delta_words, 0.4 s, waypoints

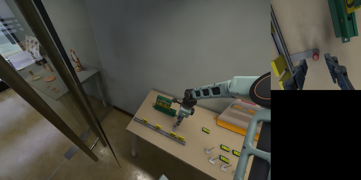R 319 690 392, 0 100 0, 49 0 87, 45. Base. Camera 1575, 0 69 72, 100 0 0

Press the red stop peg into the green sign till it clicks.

R down 35 tipaway 0 close 16 B500500500
